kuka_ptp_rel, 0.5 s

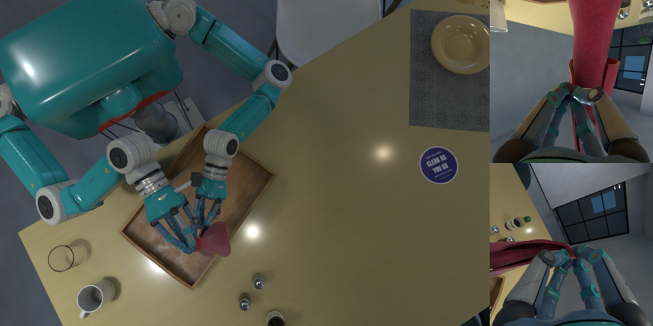R joints 95 11 -36 80 8 -95 120, 595 22 450, 98 0 -21, 9 -91 40, 0, tips 0 -6 124, 9 0 124, 0 6 127, -4 0 123. L joints 59 40 -38 110 44 -49 -15, 565 41 250, 68 -67 -28, 36 64 -68, 1, tips 0 5 123, 7 0 127, 0 -10 126, -5 0 128. Torso joints 562. Camera 603 154 1106, -14 7 -99, 52 85 -1

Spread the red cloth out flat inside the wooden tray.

R: PTP_REL {A1 0.04, A2 0.04, A3 -0.19, A4 -0.04, A5 0.17, A6 0.01, A7 0.17}
L: PTP_REL {A1 0.28, A2 0.33, A3 -0.57, A4 -0.04, A5 -0.04, A6 0.39, A7 0.52}
L: GRIP(0.0)
SET_torso({t1 24.2})
